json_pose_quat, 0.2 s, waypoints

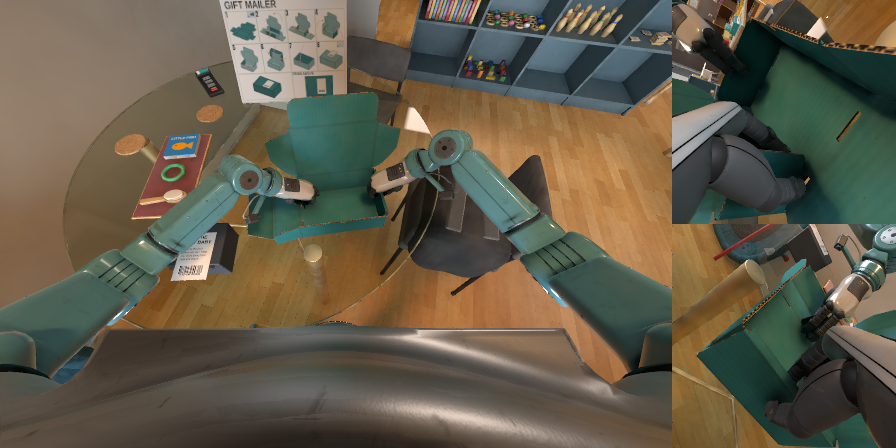R 512 -120 50, 26 5 -96, -14 99 1, 0, tips 15 37 123, 16 56 123, 7 44 68. L 511 95 18, 31 3 -95, -13 99 -1, 9, tips 16 -35 124, 20 -57 124, 4 -60 125. Base. Head 0 62. Camera 143 0 564, 47 0 -88, 0 -100 0
{"right": {"position": [0.512, -0.120, 0.050], "rotation": [0.134, -0.069, 0.988, 0.014], "gripper": 0.000, "thumb": [0.015, 0.037, 0.123], "index": [0.016, 0.056, 0.123], "middle": [0.007, 0.044, 0.068]}, "left": {"position": [0.511, 0.095, 0.018], "rotation": [0.160, -0.067, 0.985, 0.006], "gripper": 0.009, "thumb": [0.016, -0.035, 0.124], "index": [0.020, -0.057, 0.124], "middle": [0.004, -0.060, 0.125]}, "base": [0.000, 0.000, 0.000], "head": [-0.001, 1.080]}

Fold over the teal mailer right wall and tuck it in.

{"right": {"position": [0.512, -0.120, 0.046], "rotation": [0.131, -0.068, 0.989, 0.020], "thumb": [0.018, 0.060, 0.114], "index": [0.020, 0.037, 0.114], "middle": [0.007, 0.044, 0.065]}, "left": {"position": [0.510, 0.098, 0.010], "rotation": [0.157, -0.066, 0.985, 0.012], "gripper": 0.011, "index": [0.021, -0.060, 0.125]}}
